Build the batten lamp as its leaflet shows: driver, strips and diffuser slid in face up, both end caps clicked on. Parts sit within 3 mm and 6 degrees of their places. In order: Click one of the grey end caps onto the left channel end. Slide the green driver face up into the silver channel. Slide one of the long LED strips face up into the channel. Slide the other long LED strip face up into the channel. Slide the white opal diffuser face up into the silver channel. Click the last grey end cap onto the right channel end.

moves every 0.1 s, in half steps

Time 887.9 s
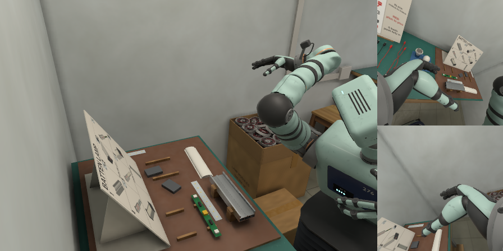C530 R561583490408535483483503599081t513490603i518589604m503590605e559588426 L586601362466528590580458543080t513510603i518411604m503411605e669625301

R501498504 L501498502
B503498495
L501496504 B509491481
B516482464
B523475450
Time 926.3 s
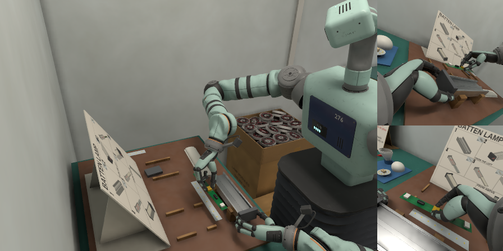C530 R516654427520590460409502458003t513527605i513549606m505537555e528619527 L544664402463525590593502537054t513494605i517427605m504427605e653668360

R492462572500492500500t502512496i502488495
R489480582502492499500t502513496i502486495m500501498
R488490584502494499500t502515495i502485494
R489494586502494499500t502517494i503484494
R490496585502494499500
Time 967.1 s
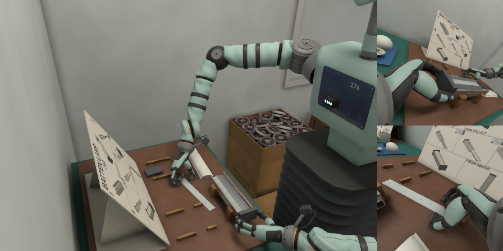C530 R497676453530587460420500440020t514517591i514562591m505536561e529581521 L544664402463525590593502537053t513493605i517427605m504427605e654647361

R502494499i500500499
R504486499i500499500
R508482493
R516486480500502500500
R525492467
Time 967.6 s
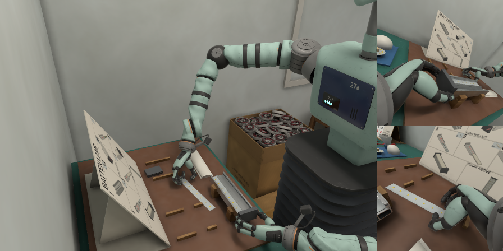C530 R499674450529587460419500441020t514517591i514562591m505537562e529582523 L544664402463525590593502537053t513493605i517427605m504427605e654647361

R532494458500502500500e532592557
R532496458501504502500e537600547
R522500470501506504500e525568517
R517506475e514542497
R510512486
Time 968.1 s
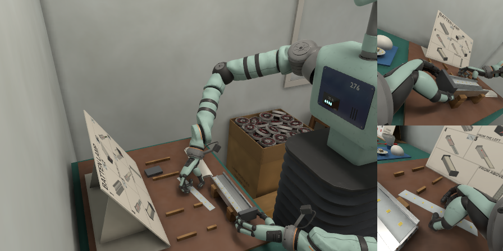C530 R505675441528588460418500443020t514517591i514562591m505537562e536600531 L544664402463525590593502537053t513493605i517427605m504427605e654647361

R507512496
R504506499
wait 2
Rt500504500i500496501
Rt500505500
Ri500495500
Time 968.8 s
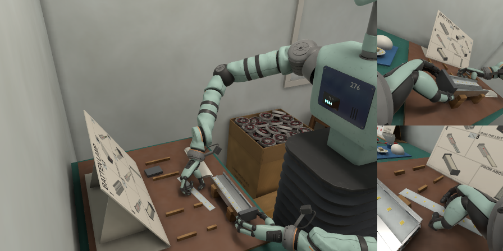C530 R506676440527588460418500443016t514519591i514560592m505537562e537602531 L544664402463525590593502537053t513493605i517427605m504427605e654647361

Ri501495500
Rt500502500i501495500
Ri501495500
Rt500502500i500495500
Rt500503500i500495500
Rt500501499i500498499
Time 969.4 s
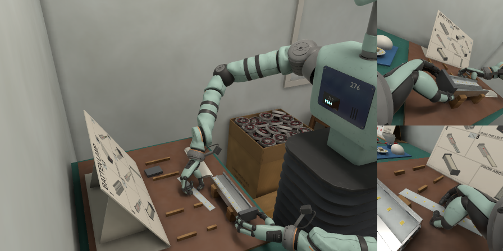C530 R506676440527588460418500443010t514522591i515553592m505537562e536602531 L544664402463525590593502537053t513493605i517427605m504427605e654647361

Rt500503498i501497497m500500498
Rt500506497i501494496m500500497
hold
Rt500505498m500500497
Rm500500497
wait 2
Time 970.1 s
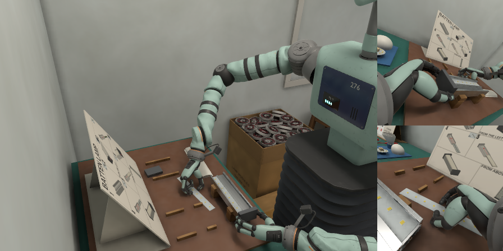C530 R506677440527588460418500443010t514523591i515554592m505537557e536602531 L544664402463525590593502537053t513493605i517427605m504427605e654647361

R502488499m500500497
R503474501
R501448504t500503498i501495498
R503426508t500501499i501497499m500501499
R506422517i501496499
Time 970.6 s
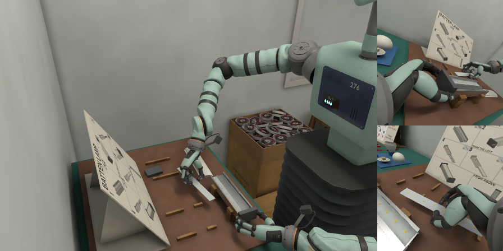C530 R506664442527588460418499443010t515523591i515554592m505537554e536596534 L544664402463525590593502537053t513493605i517427605m504427605e654647361

R508428531502502499500t500502498i501495498
R512442555
R516458575501500502500t500503498i501494497
R518474585t500504498m500500499
R519486589502500499500i501493497 Lt502468493
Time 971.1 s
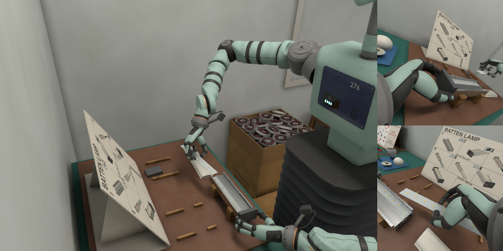C530 R509653460525588461417499444011t515523591i515554592m505538554e542583549 L544664402463525590593502537053t513493605i517427605m504427605e654647361

R519496589
R517506583502500499500
R514526563503500501500t499505498
R511544540t499504498i500494497
R509546516t499502498i500496498
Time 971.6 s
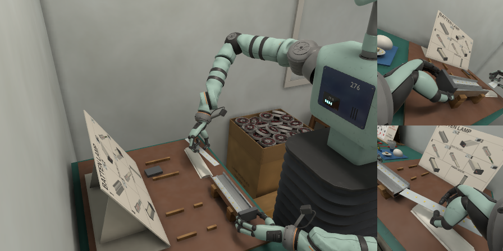C530 R512660477525589462417499444011t514523591i515554592m505538553e550578559 L544664402463525590593502537053t513493605i517427605m504427605e654647361

R511536494m500500501
R513520483t500501499
R512506479i501496498m500499502
R508498487
R504496494m500500502
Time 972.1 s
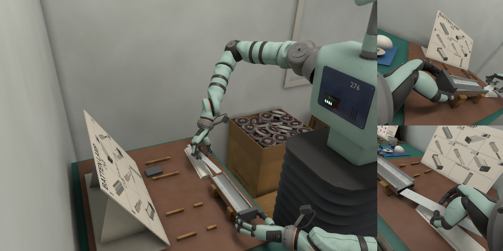C530 R514664474525589462417500444010t515523591i515554592m505537555e550585559 L544664402463525590593502537053t513493604i517427605m504427605e654647361

hold
R502498499
R501498497
R506498492501500497500
R508498487501498496500
R506502487
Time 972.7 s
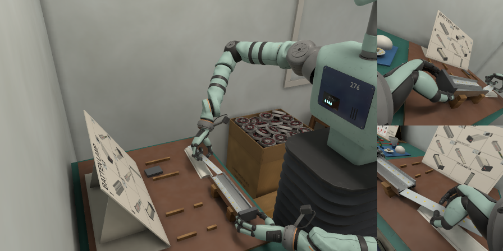C530 R515664472527589463417501444011t515523591i515554592m505537556e549586557 L544664402463525590593502537053t513493604i517427605m504427605e654647361

R502502493
R499500498
R497498499
R497496497
R497496497
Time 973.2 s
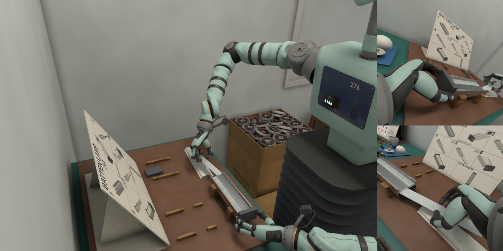C530 R514665471527589463417502444011t515523591i515554592m505537556e548586556 L544664402463525590593502537053t513493604i517427605m504427605e654647361

hold
hold
hold
R508498497502504499500
R511496496504508499500
